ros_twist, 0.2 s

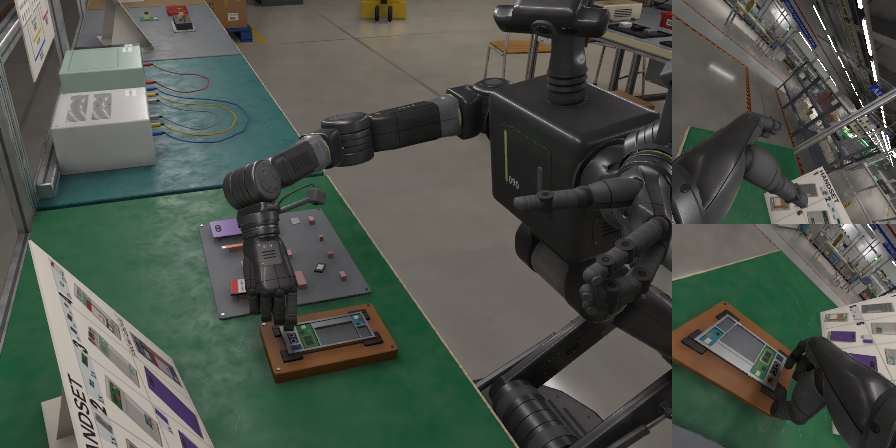R 595 104 43, 0 1 -100, -2 100 1, 17, tips 17 25 107, 17 69 108, 7 44 74, -10 41 66, -21 39 60. L 417 495 381, 99 -6 -15, -4 -99 11, 96, tips 15 12 123, 21 -106 124, 4 -106 125, -13 -107 122, -28 -104 102. Base. Camera 752 903 665, -26 -84 -48, -96 30 0

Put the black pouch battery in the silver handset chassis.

right_twist: {linear: {x: 0.003, y: 0.000, z: 0.001}, angular: {x: 0.00, y: 0.00, z: 0.00}}
right_gripper: {position: 0.017}
right_thumb: {thumb_x: 0.000, thumb_y: 0.000, thumb_z: 0.000}
right_index: {index_x: 0.000, index_y: 0.000, index_z: 0.000}
right_middle: {middle_x: 0.000, middle_y: 0.000, middle_z: 0.000}
right_ring: {ring_x: 0.000, ring_y: 0.000, ring_z: 0.000}
right_little: {little_x: 0.000, little_y: 0.000, little_z: 0.000}
left_twist: {linear: {x: 0.000, y: 0.000, z: 0.000}, angular: {x: 0.00, y: 0.00, z: 0.00}}
left_gripper: {position: 0.096}
left_thumb: {thumb_x: 0.000, thumb_y: 0.000, thumb_z: 0.000}
left_index: {index_x: 0.000, index_y: 0.000, index_z: 0.000}
left_middle: {middle_x: 0.000, middle_y: 0.000, middle_z: 0.000}
left_ring: {ring_x: 0.000, ring_y: 0.000, ring_z: 0.000}
left_little: {little_x: 0.000, little_y: 0.000, little_z: 0.000}
cmd_vel: {linear: {x: 0.000, y: 0.000}, angular: {z: 0.00}}
